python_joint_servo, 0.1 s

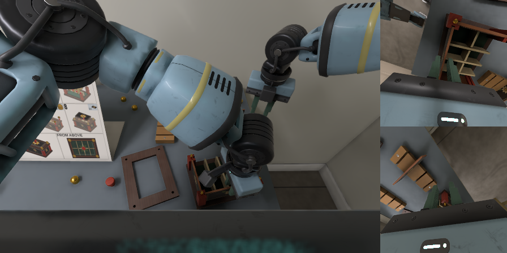R joints 119 33 -125 92 -71 68 72, 494 -213 136, -1 0 -100, -39 -92 0, 26. L joints 115 -12 -117 99 -77 58 28, 283 -108 73, 0 0 -100, 97 24 0, 17. Torso joints 514. Base. Head 0 50. Camera 93 0 541, 64 0 -77, 0 -100 0
right.servo_j([2.080, 0.580, -2.173, 1.598, -1.246, 1.190, 1.262])
right.gripper.move(0.026)
left.servo_j([1.999, -0.215, -2.048, 1.736, -1.349, 1.011, 0.486])
left.gripper.move(0.017)
torso.move(0.514)
base.move(0.000, 0.000, 0.000)
head.move(0.000, 0.871)

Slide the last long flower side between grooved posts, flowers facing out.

right.servo_j([2.036, 0.479, -2.176, 1.468, -1.204, 1.174, 1.559])
left.servo_j([2.034, -0.194, -2.005, 1.749, -1.312, 1.047, 0.470])
head.move(0.002, 0.870)
